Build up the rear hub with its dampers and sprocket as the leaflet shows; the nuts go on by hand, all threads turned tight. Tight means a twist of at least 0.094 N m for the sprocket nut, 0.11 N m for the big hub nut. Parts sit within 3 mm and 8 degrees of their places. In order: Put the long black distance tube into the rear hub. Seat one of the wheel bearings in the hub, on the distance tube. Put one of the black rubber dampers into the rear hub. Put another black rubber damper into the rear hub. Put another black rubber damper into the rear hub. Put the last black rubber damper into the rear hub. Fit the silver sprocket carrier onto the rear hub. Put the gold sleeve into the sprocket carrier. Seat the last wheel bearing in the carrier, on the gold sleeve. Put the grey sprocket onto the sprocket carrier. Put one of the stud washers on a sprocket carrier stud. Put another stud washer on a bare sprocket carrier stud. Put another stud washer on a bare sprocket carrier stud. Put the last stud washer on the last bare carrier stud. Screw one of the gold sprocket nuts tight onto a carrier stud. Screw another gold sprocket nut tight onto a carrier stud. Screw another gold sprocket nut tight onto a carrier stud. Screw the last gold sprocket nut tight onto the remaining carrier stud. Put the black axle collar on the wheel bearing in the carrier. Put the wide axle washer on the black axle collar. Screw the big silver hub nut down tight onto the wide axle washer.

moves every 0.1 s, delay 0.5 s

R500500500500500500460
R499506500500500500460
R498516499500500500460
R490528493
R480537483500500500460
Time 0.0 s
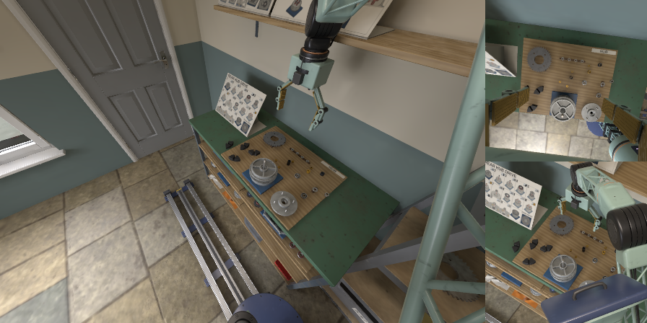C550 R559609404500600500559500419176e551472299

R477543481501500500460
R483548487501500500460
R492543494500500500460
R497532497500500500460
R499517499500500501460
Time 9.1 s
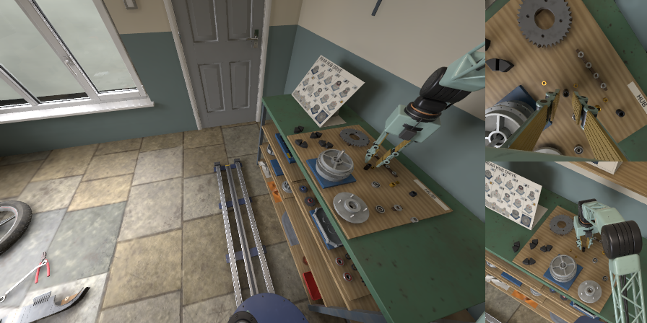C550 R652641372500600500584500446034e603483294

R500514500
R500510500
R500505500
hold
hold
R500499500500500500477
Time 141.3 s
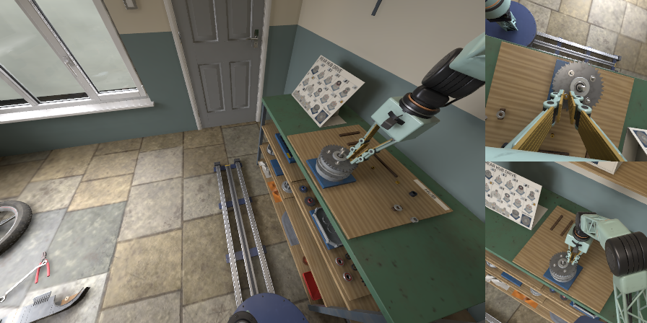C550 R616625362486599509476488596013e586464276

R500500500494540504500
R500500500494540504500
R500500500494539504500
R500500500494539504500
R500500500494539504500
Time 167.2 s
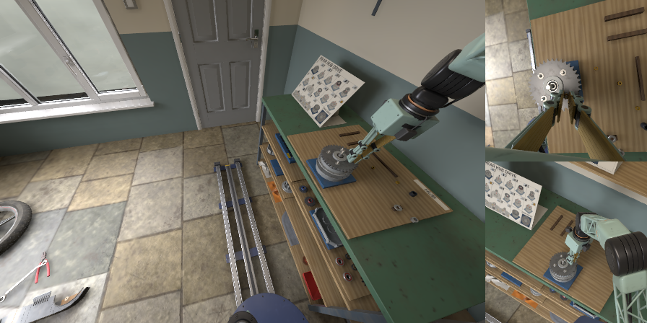C550 R617625362485599509598516487013e586464277

R500500500494539504500
R500500500494540503500
R500500500494539503500
R500501500495539504500
R500501500495539504493
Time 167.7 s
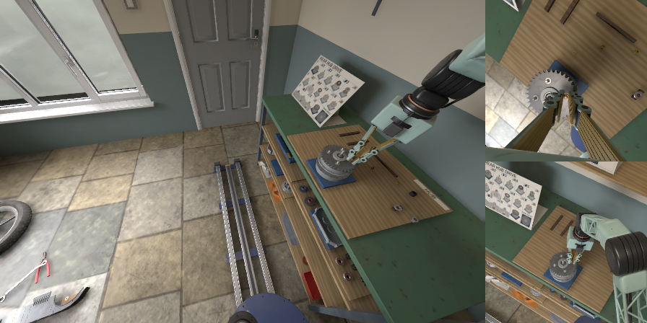C550 R617625362485598509562516423013e586464277

R500501500494539504493
R500501500494539504493
R500500500494539504500
R500500500494540504500
R500500500495535503500
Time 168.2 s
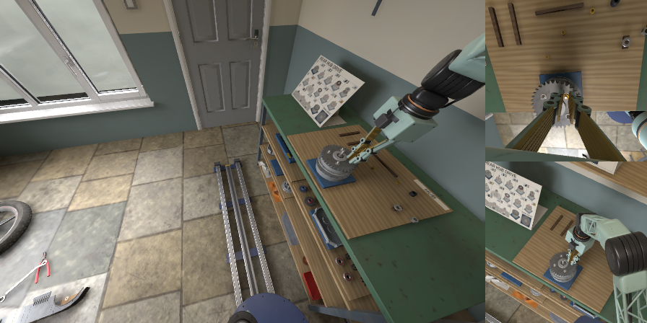C550 R617626362486598510492508401013e586464277

R500500500496527503500
R500500500498517502500
R500500500499508501500
R500500500499503500500
hold
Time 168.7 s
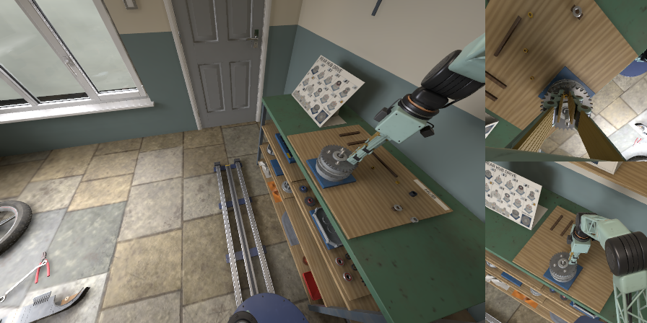C550 R617626362486599509427496431012e586464277

hold
R500500500500501500510
R500500501500501500507
hold
R500501500
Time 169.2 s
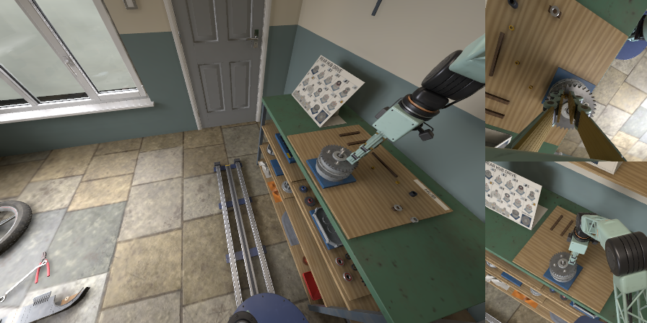C550 R616626362485598509415492447012e586464276

hold
hold
hold
hold
hold
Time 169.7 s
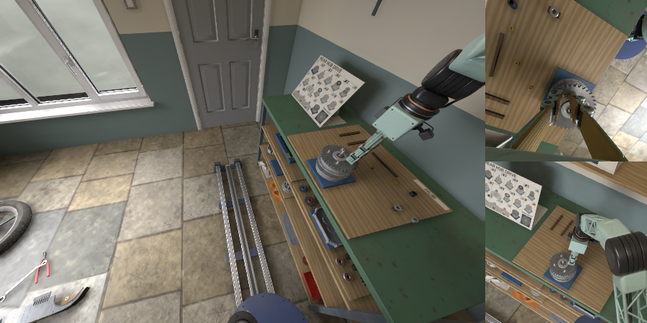C550 R616625362485599509415492448020e586464277

R500501500500500500480
hold
hold
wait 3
R500501500500501500500
R500501500499506500500
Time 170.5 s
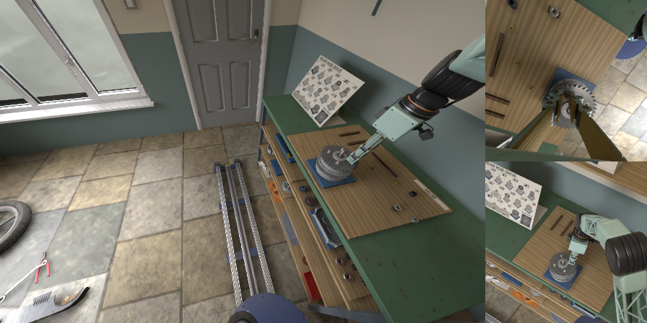C550 R616626362485599509415492448013e586464277

R500501500498511501500
R500501500498513501500
R500501500499511501500
R500500500499507501500
hold
hold
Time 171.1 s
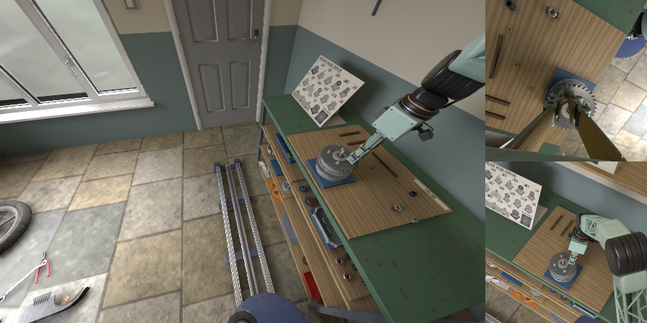C550 R616626362486599509413492452013e586464277

hold
hold
R500501500500501500510
R500501500500501500507
hold
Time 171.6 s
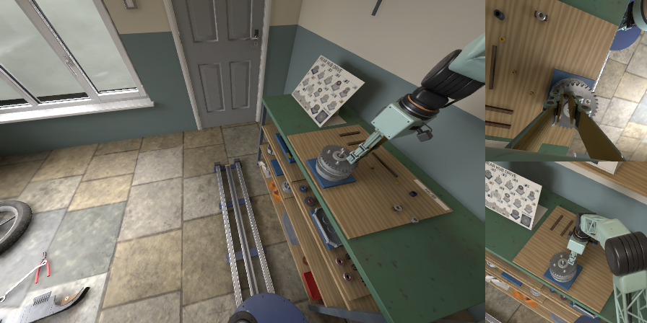C550 R616626362485599509408490463013e586464277

R500501500
hold
hold
hold
hold
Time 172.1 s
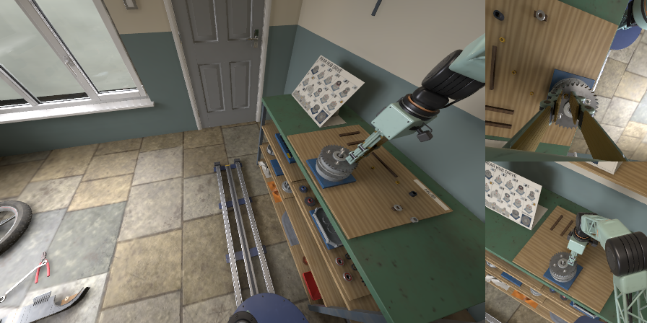C550 R616625362486599509407490464023e586464276

R500491500500499500500
R501480501500497500505
R502470503501491499500
R505469506502482498500
R508483508503472496500
R510499511503466495500
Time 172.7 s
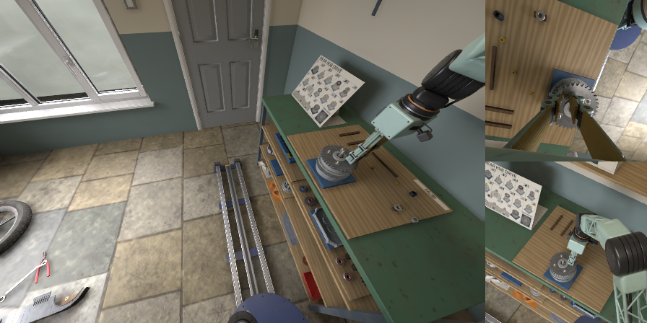C550 R616625362486599509407490464020e586464276

R510509512503463495500
R511510511503462495500
R511510511503462495500
R511510512503462495500
R511510512503462495500
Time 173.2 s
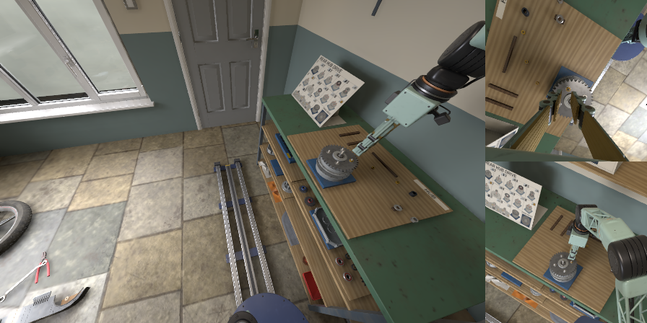C550 R619613364487599509420495441025e584461272

R511510512503462496500
R510510511502463496500
R511511511502463496500
R510510511502462496500
R511510512502462496500
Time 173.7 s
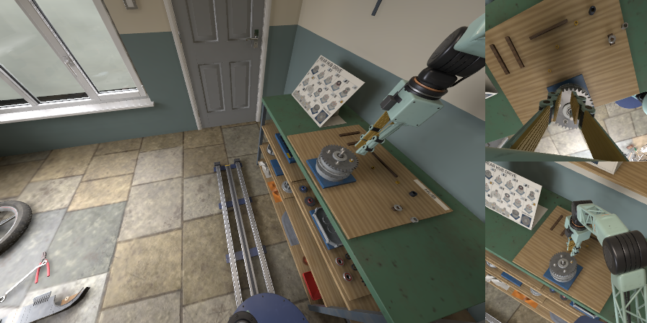C550 R624618370490599506478503403025e587466280

R511510511502462496500
R511510511501462496500
R511511512501462496500
R510511512501462497500
R511515511500463497500
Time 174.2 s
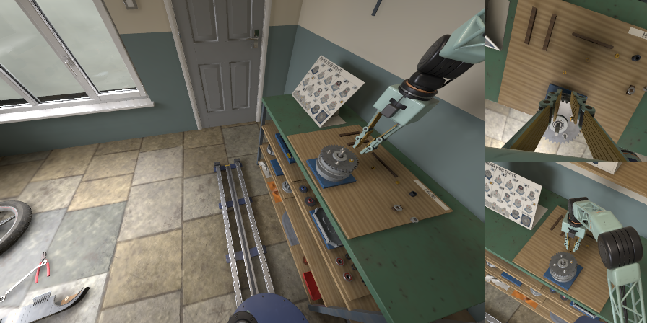C550 R630623376493600503547506412025e590472288

R510520511500465497500
R507531509500473497500
R505539505501482498500
R502536502501492499500
R500525501501498499500
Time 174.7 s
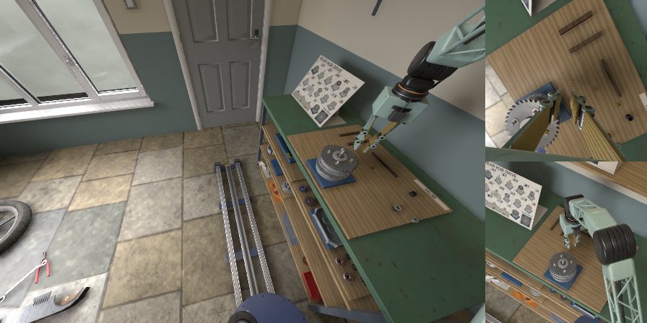C550 R636629382497600501594503465025e593479295

R499512500
hold
hold
hold
hold
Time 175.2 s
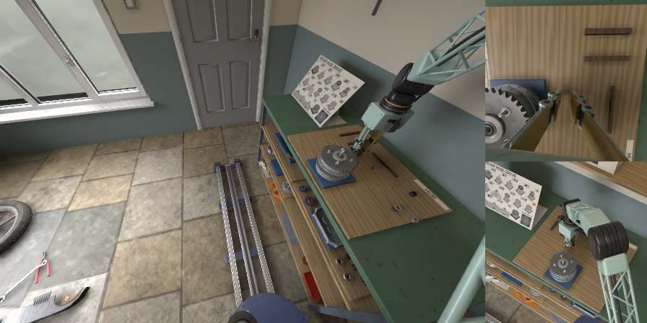C550 R639645386499600499600501508025e597488304

hold
hold
R500506500
R500512500
R500513501
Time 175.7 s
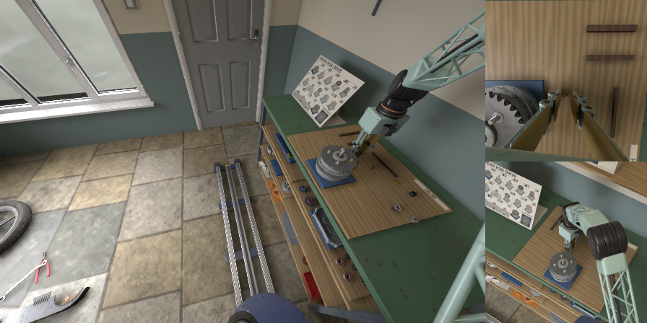C550 R639648386500600500600500508025e597489305

R499509500
R499505500
R500503500
hold
R500500500500500500483
hold
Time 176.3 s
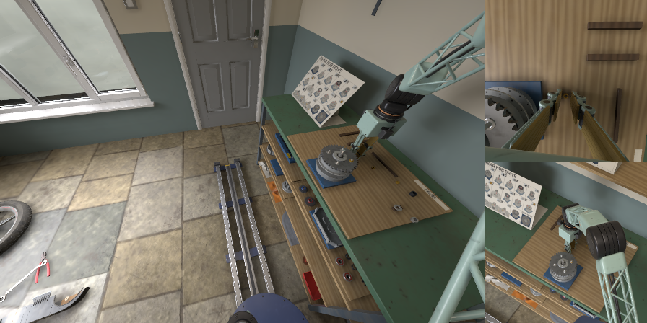C550 R639652386500600500600500508025e598491306

hold
hold
hold
hold
hold
hold
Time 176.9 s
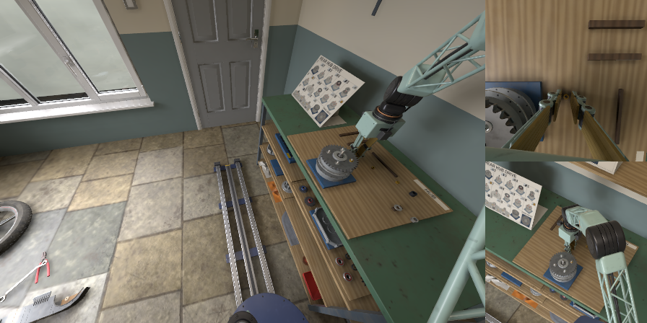C550 R639653386500600500600500508024e598492307

R500490500
R500478500
R498463499500497500500
R496455499500493500500
R488452497499484500500
R481456495499474501500
R475467493499466501500
